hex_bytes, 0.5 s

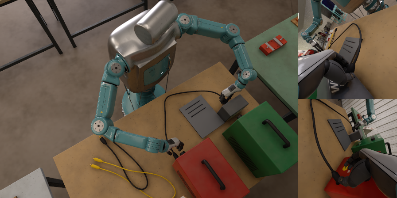R 126 1218 237, 21 93 -31, 83 0 55, 36, tips 16 21 124, 21 73 125, 4 72 125. L 474 1270 564, 9 96 -28, 94 1 34, 16, tips 19 -34 123, 21 -67 125, 5 -64 126. Base. Camera 1334, -1 91 41, 100 1 0

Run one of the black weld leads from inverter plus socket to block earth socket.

8008008008008008009F28008008008008008008008008007F18047FD800800800FCE8387F47F2800800800800800800800800800
